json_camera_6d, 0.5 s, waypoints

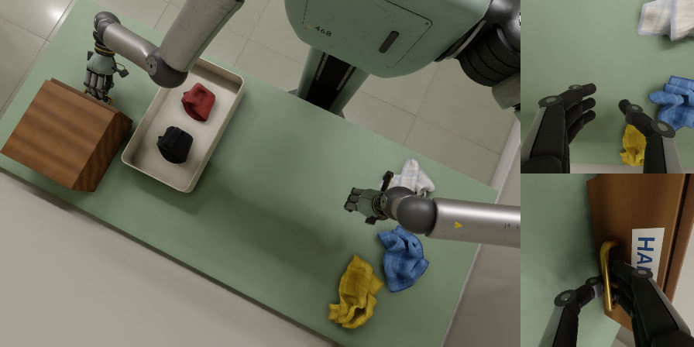R -558 -272 1005, -36 81 47, -26 39 -88, 0, tips 0 -5 143, 23 -1 144, 0 6 147, -23 0 145. L 305 100 865, -1 14 99, 89 46 -6, 34, tips 0 26 145, 23 -25 147, 0 -25 146, -23 -25 146. Base. Camera 1783, 0 -14 -99
{"right": {"position": [-0.558, -0.272, 1.005], "rotation": [0.894, 0.442, -0.067, -0.261, 0.394, -0.881], "gripper": 0.000, "thumb": [0.000, -0.005, 0.143], "index": [0.023, -0.001, 0.144], "middle": [0.000, 0.006, 0.147], "ring": [-0.023, 0.000, 0.145]}, "left": {"position": [0.305, 0.100, 0.865], "rotation": [0.461, -0.878, 0.129, 0.888, 0.457, -0.061], "gripper": 0.034, "thumb": [0.000, 0.026, 0.145], "index": [0.023, -0.025, 0.147], "middle": [0.000, -0.025, 0.146], "ring": [-0.023, -0.025, 0.146]}, "base": [0.000, 0.000, 0.000]}

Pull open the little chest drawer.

{"right": {"position": [-0.551, -0.286, 1.006], "rotation": [0.893, 0.445, -0.065, -0.261, 0.395, -0.881], "gripper": 0.000, "thumb": [0.000, 0.016, 0.130], "index": [0.023, -0.009, 0.140], "middle": [0.000, -0.010, 0.139], "ring": [-0.023, -0.010, 0.139]}, "left": {"position": [0.305, 0.100, 0.865], "rotation": [0.461, -0.878, 0.129, 0.888, 0.457, -0.058], "gripper": 0.034, "thumb": [0.000, 0.027, 0.145], "index": [0.023, -0.025, 0.146], "middle": [0.000, -0.025, 0.146], "ring": [-0.023, -0.025, 0.146]}, "base": [0.000, 0.000, 0.000]}
